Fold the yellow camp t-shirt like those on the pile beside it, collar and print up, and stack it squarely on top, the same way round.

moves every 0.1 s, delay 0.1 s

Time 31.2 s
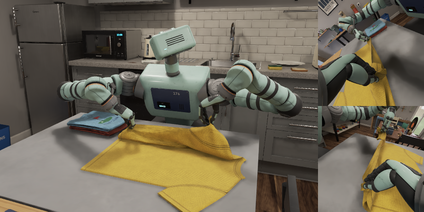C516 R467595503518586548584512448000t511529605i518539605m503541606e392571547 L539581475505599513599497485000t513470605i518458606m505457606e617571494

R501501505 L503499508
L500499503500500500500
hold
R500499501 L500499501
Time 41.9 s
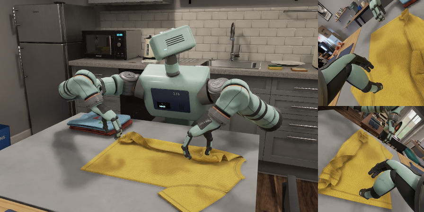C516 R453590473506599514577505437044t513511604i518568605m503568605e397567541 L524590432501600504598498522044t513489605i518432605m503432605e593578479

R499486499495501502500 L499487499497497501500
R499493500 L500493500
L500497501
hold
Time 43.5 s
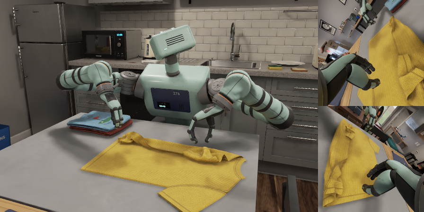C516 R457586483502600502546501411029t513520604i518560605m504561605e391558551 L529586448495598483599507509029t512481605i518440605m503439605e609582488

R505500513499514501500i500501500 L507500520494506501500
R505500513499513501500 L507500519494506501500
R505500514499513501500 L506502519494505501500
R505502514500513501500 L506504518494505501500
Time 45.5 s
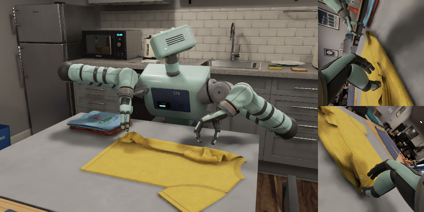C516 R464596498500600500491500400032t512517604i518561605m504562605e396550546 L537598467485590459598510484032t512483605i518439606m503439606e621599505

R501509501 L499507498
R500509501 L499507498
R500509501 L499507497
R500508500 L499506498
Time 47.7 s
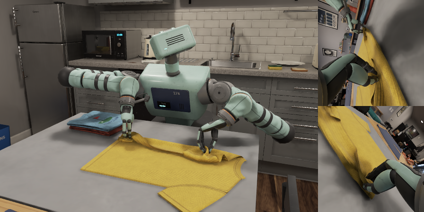C516 R465604498500600500491500400004t513528604i518543606m504546606e396554545 L536604465485590459598509484000t513470605i518457606m503457606e620603506

Rt500505500m500495500 Lt500495499i499502499m501502499
Rt500506500m500495500 Lt502481493i498511495m501507496
Rt500507500 Lt504468484i497520490m502513493
Rt501511497i498494498m500496498 Lt506461477i497526485m502516491
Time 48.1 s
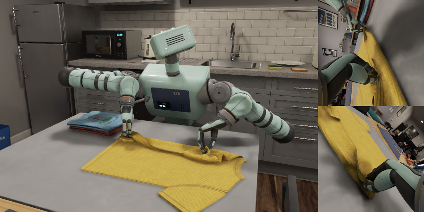C516 R465604498500600500491500400000t512529605i519542605m503541606e396554545 L536604465485590459598509484000t512469605i517458605m503458606e620603506

Rt503526489i497484493m501491495
Rt505537479i496475486m502485491
Rt506540477i496474485 Lt505464478
hold
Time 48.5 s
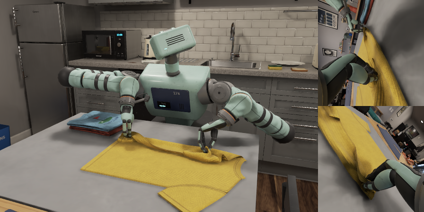C516 R465604498500600500491500400000t512530606i518541605m503540606e396554545 L536604465485590459598509484000t513466605i518459605m503460606e620603506

Ri496475485
hold
hold
Rt507540477
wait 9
R499496502500501500500 L501494502501500500500
R499493502 L501489502503500499500e499492493
R499492503501501500500 L501486502503500499500
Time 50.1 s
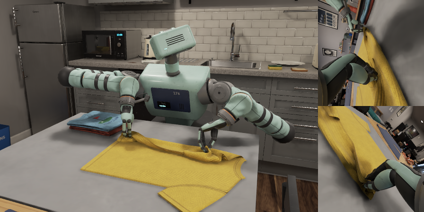C516 R465603498500600500491500400000t511530605i518541605m503540606e396553545 L536603465485590460598509484000t513465604i518459605m503460606e620601504

R498492503501502500500 L501485502503500499500
R498491503501502499500 L502484502504500498500
R498491504501501499500 L502483503504500498500
R498491504501501500500 L502482503504500499500
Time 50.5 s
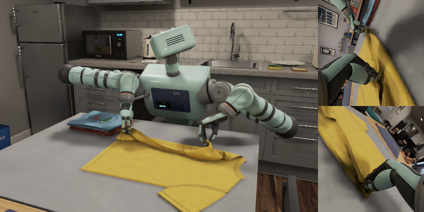C516 R464600499501600502488502401000t511530605i518541605m503540606e395550546 L537597466488593465599507485000t513465604i518459605m503460606e621593501

R499491504502501500500 L503482504505500499500
R499491504502502499500 L503481504505500499500
R498491505 L503480505505500498500
R498491505501502500500 L504480505504500498500e499482495
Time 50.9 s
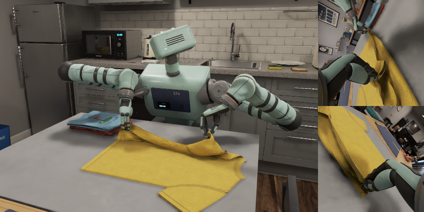C516 R463596500502600504486504401000t511530605i518541605m503540606e395548548 L538589467489595472599507485000t513465604i518459605m503459606e622583500

R498491505502502500500 L504479505504500499500e499485496
R499491504503502499500 L504480506504500499500
R499491504 L504480507503500498500
R499492505502501499500 L505480507503500499500
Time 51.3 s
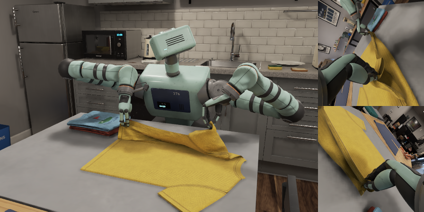C516 R463593502502600507483508402000t511530605i518541605m503540606e395545549 L540581469492597478599505485000t513465604i518459605m503459606e622575499

R499493506502502499500 L505480508503500499500
R499493505502502500500 L505481508503500499500
R499493505502502500500 L505482508503500499500
R499494505502502499500 L505484508503500499500
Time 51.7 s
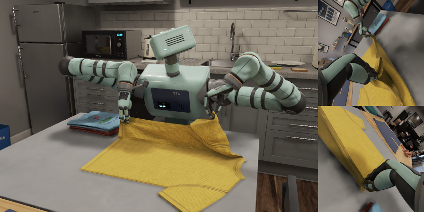C516 R462590504503599510481511402000t511530605i518540605m503540606e396542550 L542573473493598483599504486000t513465604i518460605m503459606e624568501

R499494505 L505485508503500499500
R499495505502501500500 L504485508502500499500
R500496504 L504487507502500499500
R500497503 L503492504
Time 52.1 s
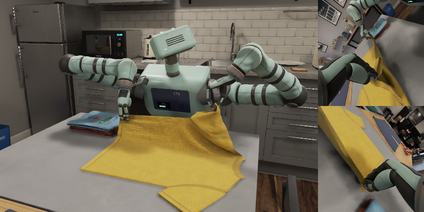C516 R462589505504599513479513403000t511530605i518540605m503540606e396541551 L544567476495599486599503486000t513465604i518460605m503459606e624562502

L501497502
hold
Ri496475485
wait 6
R501502504501501499500 L500505506
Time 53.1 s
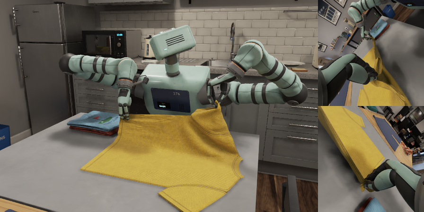C516 R462588506504599513479514403000t511530605i518540605m503540606e396541552 L545566476495599487599503486000t513465604i518460605m503459606e624562502

R503505506 L500511509e501512500
R503507507501500499500 L500513510
R502507506501501499500 L500513508
R502506505501501499500 L499511506
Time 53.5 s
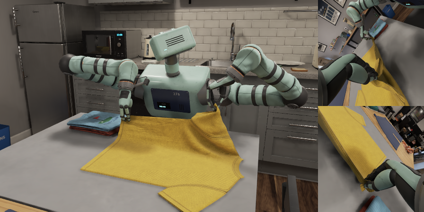C516 R463591508506599515478516404000t511530605i518540605m503540606e396542551 L544571479495599487599503486000t513465604i518460605m503459606e626567503

R501506504502501499500 L499510503501500499500
R500505502504501499500 L498509499504500498500
R499504499505500498500 L497507495505500498500
R498503497505500498500 L497506492505499498500
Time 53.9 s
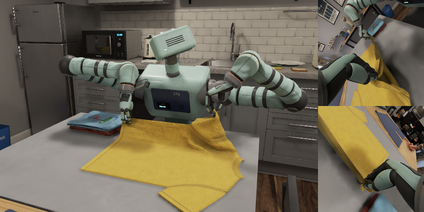C516 R464594509507598519477520405000t511530605i518540605m503540606e396543550 L544576479497600491599502486000t513465604i518460605m503459606e625568502

R498503496506501498500 L496506490505499498500
R498502495506501498500 L496506490505499498500
R497502494506500498500 L496506490505499498500
R496502494506500498500 L495507490505499498500
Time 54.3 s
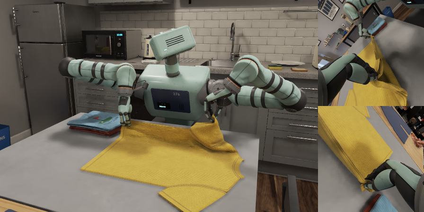C516 R463596506511596528477529407000t511530605i518540605m503540606e396545548 L542579474500600499599500487000t513465604i518460605m503459606e622568499

R497502495506501497500 L495507490505499498500
R497503495506501497500 L496507490505499498500
R497503495506500498500 L496508490504499498500
R497503495506500498500 L495508490504499498500
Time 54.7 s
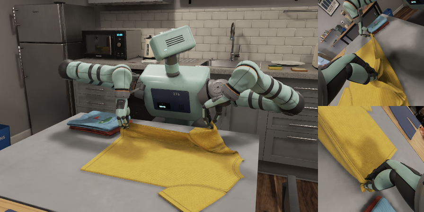C516 R462598504514592537478539411000t511530605i518540605m503540606e396547547 L540583469503600508599498489000t513465604i518460605m503459606e618571494

R497502495506500498500 L495508489505499498500
R497502494507501498500 L495508489505499498500
R497503494507501497500 L495508489505499498500
R497503495506500497500 L496508489505499498500
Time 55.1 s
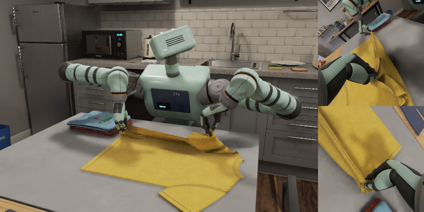C516 R461599501518587546479549416000t510530605i518540605m503540606e397549544 L538588464506599516599496490000t513465604i518460605m503459606e613573490

R497503496506500498500 L496508490504499498500
R497503495506500498500 L495509490504499498500
R497502495506500498500 L495508490505499497500
R497503496506501498500 L496508491505499497500
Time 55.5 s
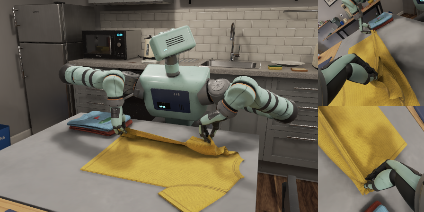C516 R460601498521581555481558421000t510531605i518540605m503540606e398551542 L537592459509597524599493490000t513465604i518460605m503459606e608576486

R497503496506500497500 L496508491504499498500
R498503496506500497500 L496508491504499498500
R498503496506500498500 L496508491504499498500
R498502496506500498500 L496507492504498498500
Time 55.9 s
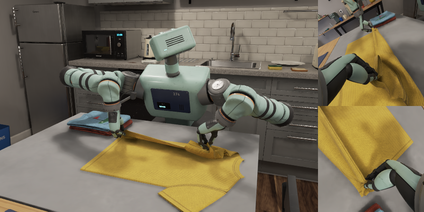C516 R459603496524574562483566427000t510531605i518540605m503540606e400553540 L535597455512594531599491491000t513465604i518460605m503459606e603577483

R498502496505500498500i496476485 L496506492503498498500
R498502497505500498500 L497507493503499498500
R498502498505500498500 L497507493503499498500
R498502497505500498500 L497506493503499498500
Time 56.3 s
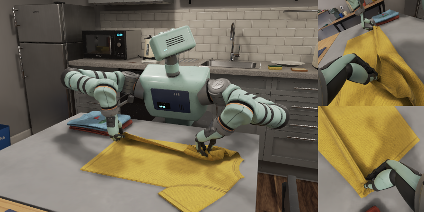C516 R458604494526568569485573433000t510531605i518540605m503540606e402555537 L534600451514592537599488492000t513465604i518460605m503459606e598578481

R498502497504500498500 L496505494503499499500
R498501498504500499500 L497505495503499499500
R498501499503500499500 L498504496502500498500
R499500500502500499500 L499501498501500499500
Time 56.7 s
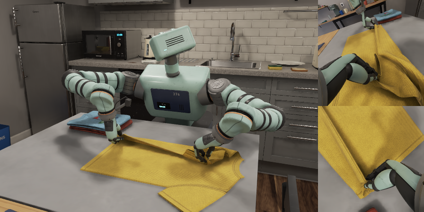C516 R458605493527562573487578439000t510531605i518540605m503540606e403556535 L532603448515590542599487493000t513465604i518460605m503459606e594579479

hold
hold
hold
hold
R500499500 L498499499
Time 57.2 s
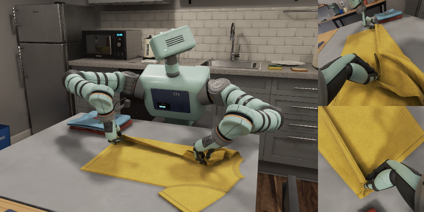C516 R458605493528561574487579440000t510531605i518540605m503540606e403556535 L532604447516589542599486493000t513465604i518460605m503459606e594579479

R500498499 L496500497
R499498499501500500500 L495500496
R499498499 L494499496
R499499498501500499500 L494499496
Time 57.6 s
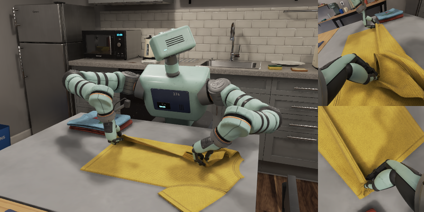C516 R457605492528561575487579440000t510531605i518540605m503540606e404556534 L531604445516589542599486493000t513465604i518460605m503459606e591579478

R500499498501499499500 L494500496
R500498499501499500500 L495500496
R500498499501500500500 L496499497
hold
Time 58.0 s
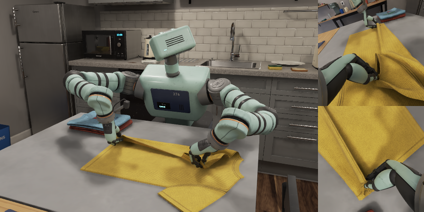C516 R457605491528559576488580442000t510531605i518540605m503540606e405556533 L528605443516589542599486493000t513465604i518460605m503459606e588579477

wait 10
R499498501t507536480i496479487m502488492 Lt504470483i497520488m502511492
Rt505520491i499494496m501499496 Lt502490495i499503498m501497498
R500497501t503500498i500510500m501513500 Lt500513500i500483501m500481499
Rt502491499i500516501m501514499 Lt500523501i500477502m500479500
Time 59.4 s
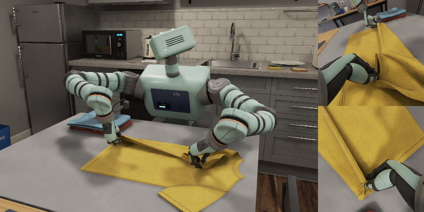C516 R457605490528559576488580442000t510532605i519541605m503542606e405556533 L528605443516589542599486493000t512465604i518459605m503457606e588579477

Rt503488500i499516500m501514499 Lt501526501i499478500m501482499
R500497501i499511500m500507500 L499498501t500517500i500484499m501488499
R498496497497500501500t500496501i499503500m500506501 L498498497498499500500t500506500i500493499
R496495493493500502500m499505501 L497498493496498501500i500497500m500497500
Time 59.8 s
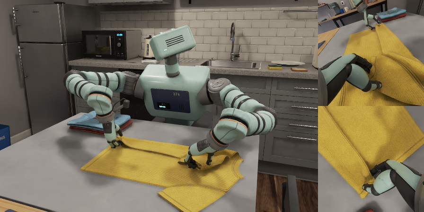C516 R457604490528559576488580441021t513522604i518557605m504554604e406555533 L528605442516589542599486493040t513488604i517435605m504436605e587579476

R495493491491500503500 L496497491494498502500t500499500
R495492491490500504500t500501500i500499500 L495495491493498502500
R496491491489500504500m500499500 L495494492493498501500
R496491491489500505500 L496494492492497502500
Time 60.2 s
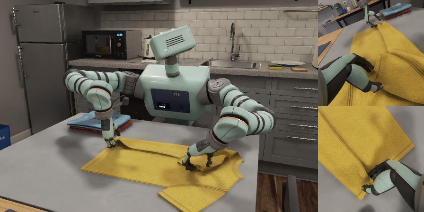C516 R455602485524571566484570431022t513523605i517556605m503558605e405554534 L526604438512593534599488498041t513487605i517434605m503434605e586579476

R496490491488500505500m500498500 L497492493491496502500
R497489492486500505500 L497491493491496502500
R497489493486500505500 L497489494492496502500
R497489494487500505500 L498488495492495502500
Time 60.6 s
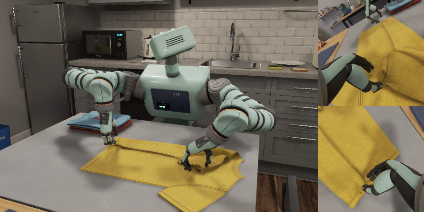C516 R453599480519584551479554419021t513523605i518556605m503556605e403552537 L524601433508597523599491505041t513487604i517434605m503434605e587579477

R497489495487500504500 L498487497492496502500
R498490496488500504500 L499487498492496502500
R498491497490500504500 L499488499493497502500
R499492498492500503500 L499489500495497502500
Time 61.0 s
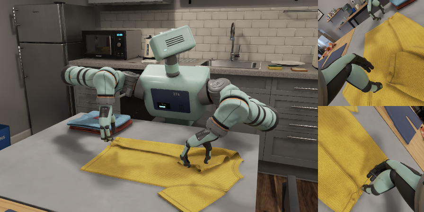C516 R452595477513593535476537410021t513523605i518556605m503556605e401550539 L523597431504599512599494512041t513487604i517434605m503434605e590578477

R500495499495500502500 L500492500
L500496501
hold
hold
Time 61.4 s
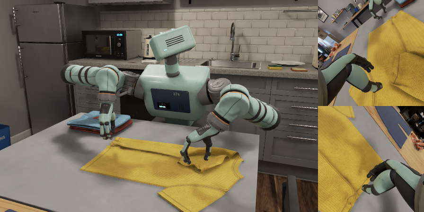C516 R452594476510595529476531408021t513523605i518556605m503556605e401550540 L523594431503600509599496514041t513487604i517434605m503434605e590578478

R498497499499501500500t500497500i500503500m500503500 L499496497499496500500t500497500i500503500m500503500
R497495496498501501500t500496500m500504500 L497494493498492500500t500495500i500505500m500505500
R496494494497500501500i500503500 L496493491498490500500i500505500
R496495493496500501500 L496493490498489500500t500495500m500501500
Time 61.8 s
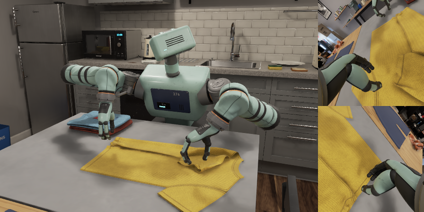C516 R451592474510596526475528407027t512520605i518559605m503559605e401550539 L522593427502600507597496524033t513484605i517438605m503438605e590577477

R496496492496500502500 L496493489498488500500t501484497i500510498m500505499
R496496491496500502500 L495493488498487500500t500497500i500503500m500501500
R495496490496500501500 L495494487498486500500t500502500i500499500
R495496490496501501500 L495494486497486500500
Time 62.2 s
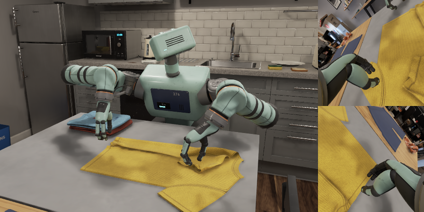C516 R449591469508598521474522406028t512519605i518559605m503560605e402550539 L520591421501600505590497543023t513477604i517443605m503440605e587575476

R494496490495501502500 L495495486497485501500
R494497490495500502500 L495496486497485501500
R495498489495500502500 L495497486497485500500
R494498488495500502500 L494497486497484500500
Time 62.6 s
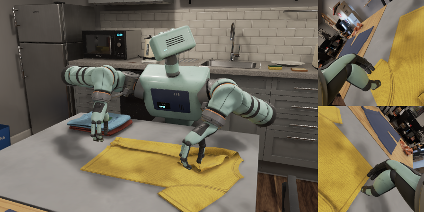C516 R446591464505599514473515405028t512519605i518559605m503560605e402551538 L518590414500600502578499562029t513481604i517440605m503439605e585573475

R494498488495500502500 L494498485498484500500
R494499488495501502500 L494499485499484500500
R494500488496501501500 L495501485499485500500
R494501488497501501500 L495502486499485500500
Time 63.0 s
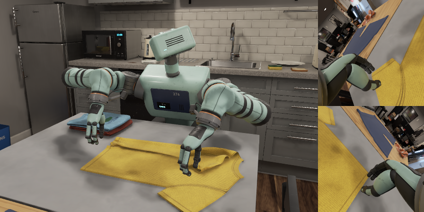C516 R444591457503600507472508404028t512519605i518559605m503560605e403553536 L516590407500600500561500579029t513481604i517440605m503439605e579572474

R494503488497501501500 L496504486499485500500
R494505487497500501500 L495505487499486500500
R494506488498500501500 L495507488499487500500
R494507489498500501500 L495506488499487500500
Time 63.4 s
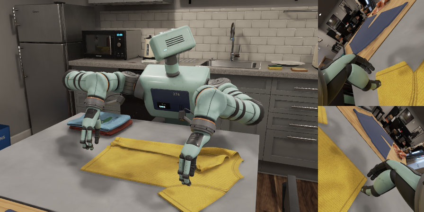C516 R441594451502600504471505404028t512519605i518559605m503560605e405556534 L514593400500600500542500591029t513481604i517440605m503439605e572571473

R494506490497501501500 L496506489500488500500
R495506490497501501500 L497507490500489500500
R496506491 L497507491499490500500
R497505493498500501500 L497506493499491500500
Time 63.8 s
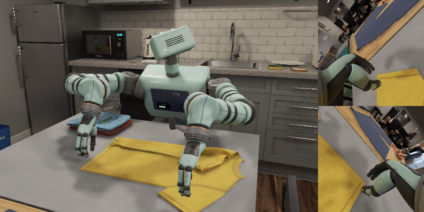C516 R439597446501600501470501405028t512519605i518559605m503560605e406559532 L512597394500600500526500597029t513481604i517440605m503439605e565571473

R498502497 L499503497500494500500
R499500500
L500497502
hold
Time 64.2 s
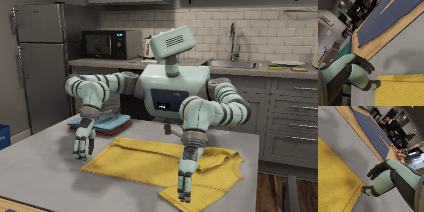C516 R438598445500600500470500405028t512519605i518559605m503560605e406560532 L511598393500600500521500598029t513481604i517440605m503439605e563571473

hold
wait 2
L501498503
hold
hold
